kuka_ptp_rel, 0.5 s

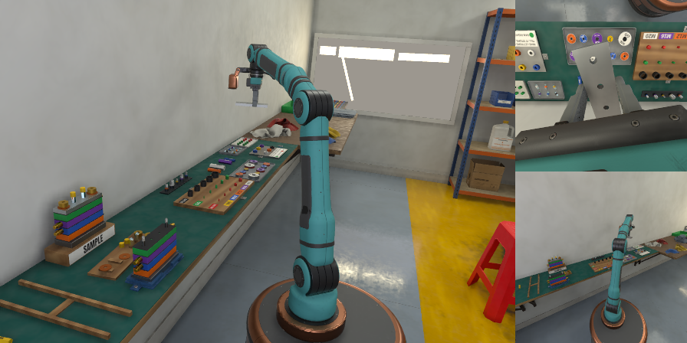R joints 73 9 70 0 101 -63, 258 -644 1140, 0 0 -100, 16 99 0, 44. Base. Camera 435 1218 1442, -11 -94 -32, -99 9 6

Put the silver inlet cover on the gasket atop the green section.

PTP_REL {A1 -9.09, A2 -8.69, A3 6.07, A4 -0.22, A5 3.09, A6 -4.58}
GRIP(33.8)
